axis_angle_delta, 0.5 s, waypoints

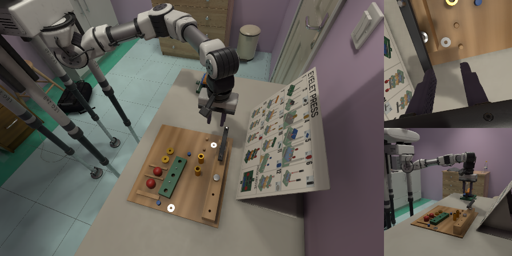R 812 -111 159, -1 0 -100, -100 3 1, 34. Base. Camera 851 -489 639, -19 56 -81, 97 26 -5

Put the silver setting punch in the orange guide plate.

position: 3.5 -14.6 -4.2; rotation: 0.17 -0.18 0.97 0.8
